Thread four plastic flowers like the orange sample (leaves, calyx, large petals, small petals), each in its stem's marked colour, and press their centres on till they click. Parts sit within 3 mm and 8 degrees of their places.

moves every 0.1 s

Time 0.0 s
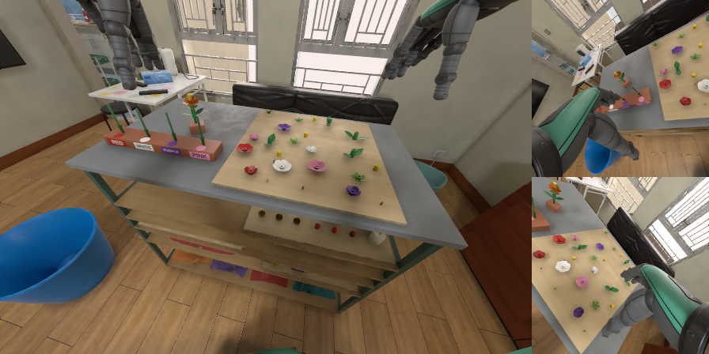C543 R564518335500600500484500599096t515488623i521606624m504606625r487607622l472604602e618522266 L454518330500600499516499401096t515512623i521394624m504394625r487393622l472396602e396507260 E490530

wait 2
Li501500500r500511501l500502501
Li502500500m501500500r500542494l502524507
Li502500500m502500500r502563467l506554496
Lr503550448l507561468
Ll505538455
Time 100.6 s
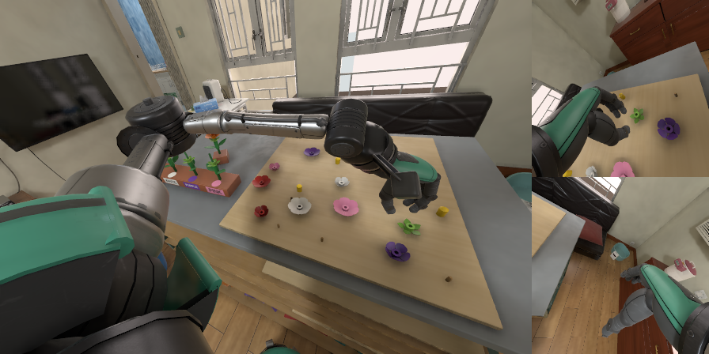C538 R624520241500600500570500572096t515488623i521606624m504606625r487607622l472604602e601523155 L555576309510599501401511491022t515472624i524435625m506434625r490460566l478461560e447527335 E545530

L508508487500502501500
L502505494
L500502498
hold
L500500500
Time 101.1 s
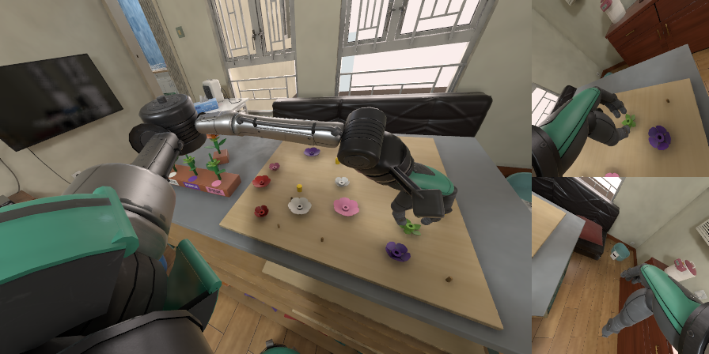C538 R624520241500600500570500572096t515488623i521606624m504606625r487607622l472604602e601523155 L558578304509600501401509494022t515472624i524435625m506434625r490460566l478461560e451527336 E545530

L500500500
L501505501499500500500
L502510502499501500500
L502513502
L501511501
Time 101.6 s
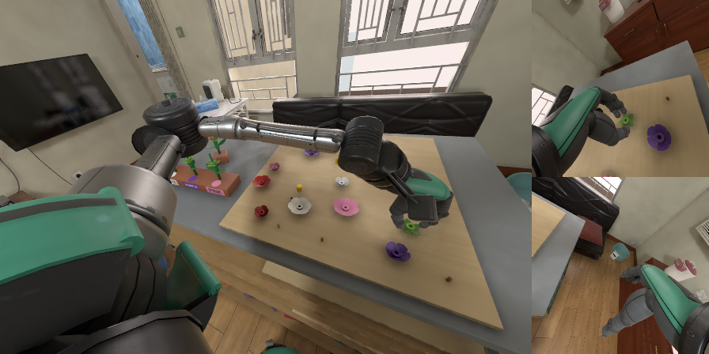C538 R624520241500600500570500572096t515488623i521606624m504606625r487607622l472604602e601523155 L559583305509600500401509495022t515472624i524435625m506434625r490460566l478461560e452529336 E545530

L500509500
L500506500
L500503500
hold
hold
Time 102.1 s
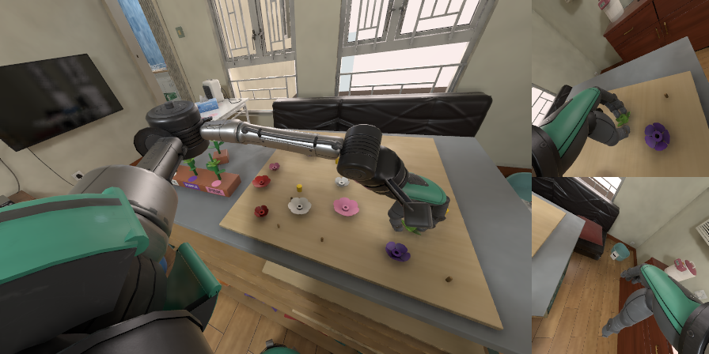C538 R624520241500600500570500572096t515488623i521606624m504606625r487607622l472604602e601523155 L559585305509600500401509494022t515472624i524434625m506434625r490460566l478461560e452530336 E545530

Lt500498500i500503500m500503500
Lt500496500i500505500m500505500
Li500505500
Lt500496500i500505500m500505500
L500500500t500502500i499500500m500505500
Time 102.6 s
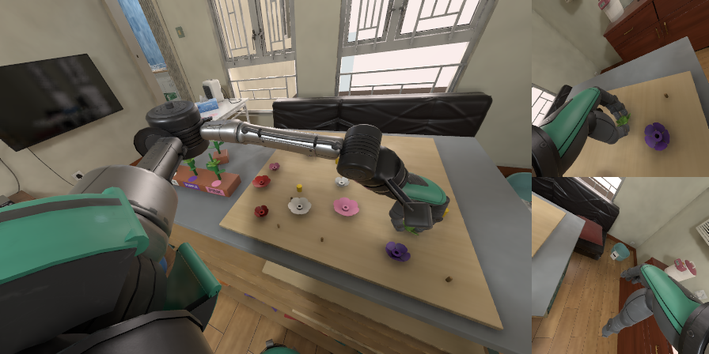C538 R624520241500600500570500572096t515488623i521606624m504606625r487607622l472604602e601523155 L559585305509600500401509494014t515469624i524440626m506440626r490460566l478461560e452530336 E545530

Lt500498499i499502499m500501499r500500499
L500499500t500496499r500500497l501500498
L500496500t500494499i500503499m500500499
L500492500i500502500r500500497l501500497e499494500
L500488500e501492499
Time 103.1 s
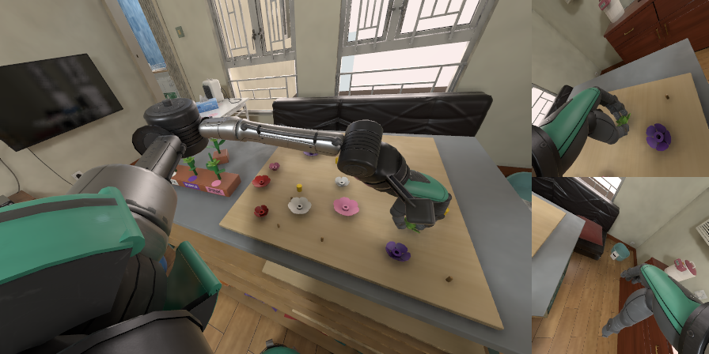C538 R624520240500600500570500572096t515488623i521606624m504606625r487607622l472604602e601523155 L559583305509600500401509494013t515468624i524440626m506440625r490460563l479461557e452529336 E545530

L500485499t501497499r500499498l500499498e500492499
L500488499i499503499r500499498
hold
hold
L500500501
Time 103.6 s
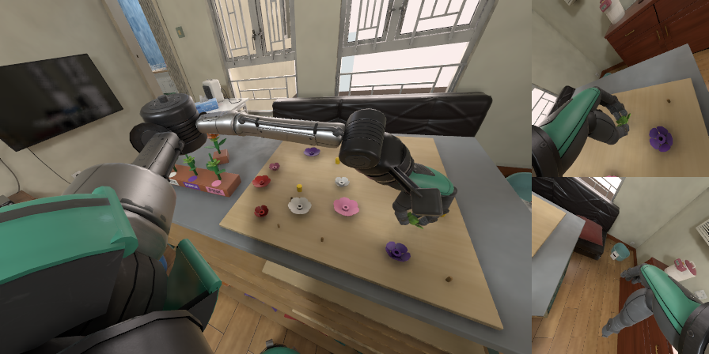C538 R624520241500600500570500572096t515488623i521606624m504606625r487607622l472604602e601523155 L559579304509600500401509494013t515468624i523440625m506440625r490459561l479460555e452527336 E545530

L499499502
L495496507500499500500
L489492515501498499500
L481490526501497498500
L475490535501496497500
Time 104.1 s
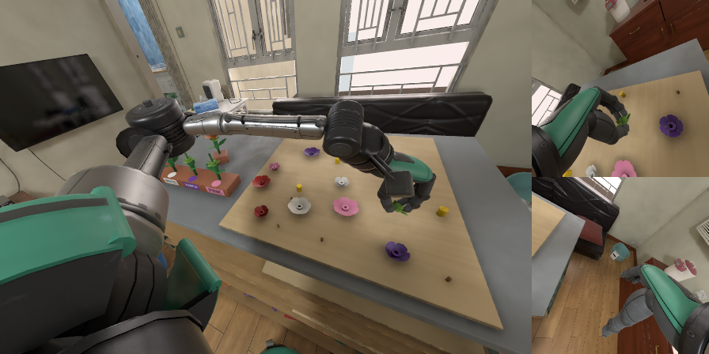C538 R624520240500600500570500572096t515488623i521606624m504606625r487607622l472604602e601523155 L554576313511599501401511491013t515468624i523440625m506440625r490459561l479460555e445527335 E545530

L470489541501495496500
L467489544502494496500
L466488545502494496500
L466488545502494496500
L465488545502494496500
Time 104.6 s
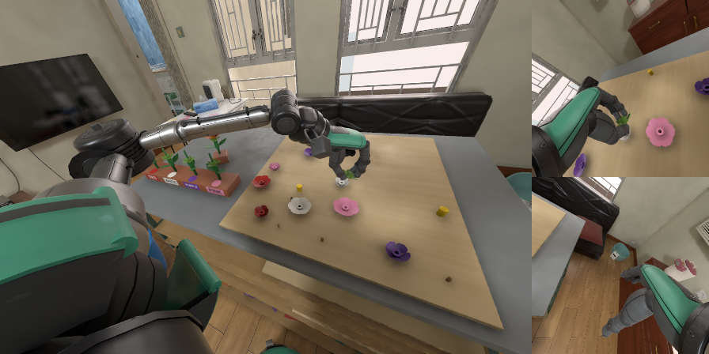C538 R624520240500600500570500572096t515488623i521606624m504606625r487607622l472604602e601523155 L537570336518598506404519482013t515468624i523440625m506440625r490459561l479460555e422532328 E545530

L464488544502494496500
L463488542502494496500
L462488541502494496500
L461487540502494496500
L460487539502494496500e480507481
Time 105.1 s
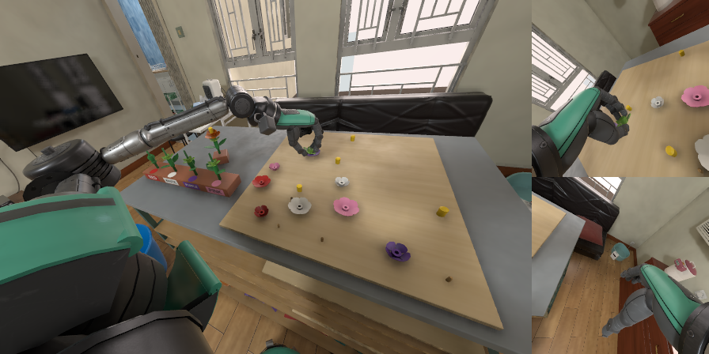C538 R624520240500600500570500572096t515488623i521606624m504606625r487607622l472604602e601523155 L520565356524596511407526473013t515468624i523440625m506440625r490459561l479460555e407535317 E545530

L458487537502494496500e481509481
Re500498499 L457487536502493496500e482509481
L455486534502493496500e485508480
L453486530502493496500e486508482
L451489527501494496500e487509481
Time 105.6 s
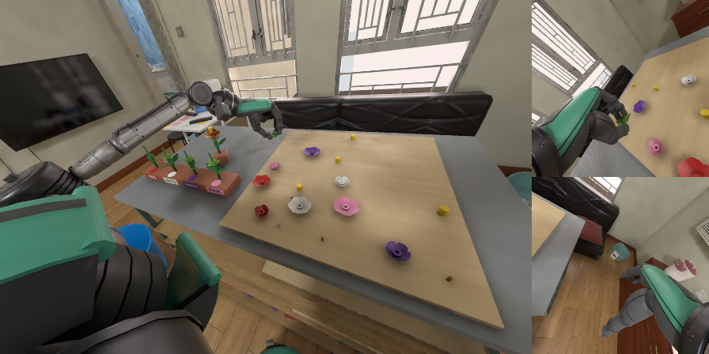C538 R624520240500600500570500572096t515488623i521606624m504606625r487607622l472604602e601523155 L495557376531593518414535463013t515468624i523440625m506440625r490459561l479460555e398539307 E545530

L451487526502494495500e489510482
L449487524502493495500e490510483
L447487520502493496500
L447486517502493496500
L446487514502494496500
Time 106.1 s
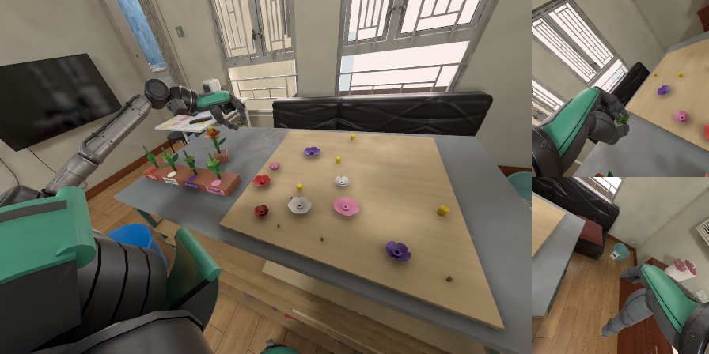C538 R624520240500600500570500572096t515488623i521606624m504606625r487607622l472604602e601523155 L468550387536590525423544454013t515468624i523440625m506440625r490459561l479460555e392544298 E545530

L445490512502494496500
L444493510502493496500e495512485
L443497507502493496500
L442499505502494495500
L442500503501494496500
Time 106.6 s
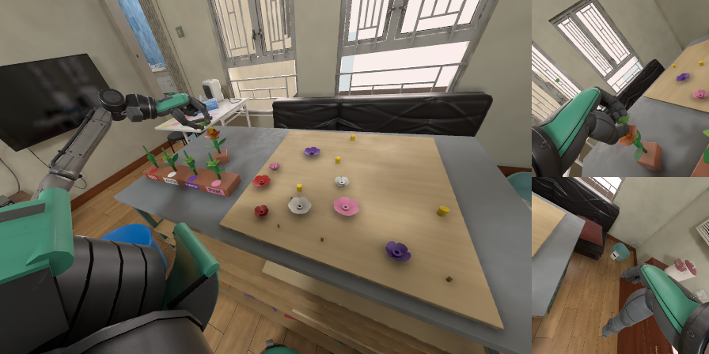C538 R624520240500600500570500572096t515488623i521606624m504606625r487607622l472604602e601523155 L439547392540585533432552448013t515468624i523440625m506440625r490459561l479460555e390549290 E545530

L443501501501494496500
L443502499502494496500
L442503498502493496500
L442503497502493496500
L442503496501494496500
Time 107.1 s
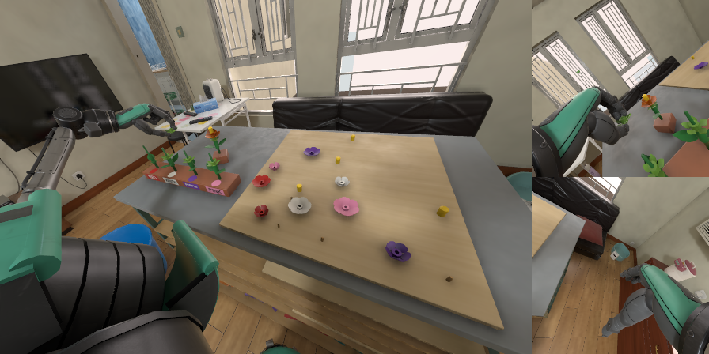C538 R624520240500600500570500572096t515488623i521606624m504606625r487607622l472604602e601523155 L409548392543581540443559442013t515468624i523440625m506440625r490459561l479460555e389553285 E545530

L443503495501494496500
L445504495501494496500
L450504495502495497500
L458503496502496498500
L472506497501497499500
